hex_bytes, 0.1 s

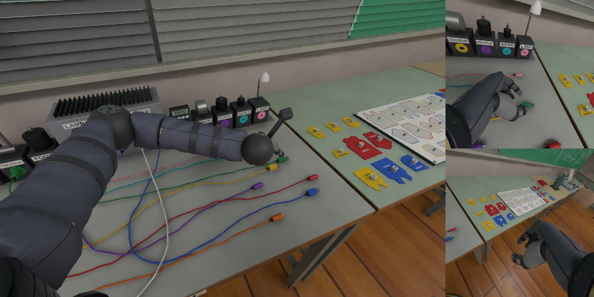R 488 206 143, -20 97 16, 64 0 76, 13, tips 15 27 125, 15 67 126, 7 43 74, -10 40 66, -22 39 60. L 173 438 469, 69 69 23, 43 -14 -89, 14, tips 14 -27 124, 15 -68 125, 6 -44 74, -10 -40 66, -21 -39 60. Base. Head 20 43. Camera 1296, 0 68 74, 100 0 0

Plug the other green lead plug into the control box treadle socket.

800800800800800800DD580080080080080080080080080080080080080080080080B81483580579A8BEDCD800800800800800800800800800800800800800800800800800800800800
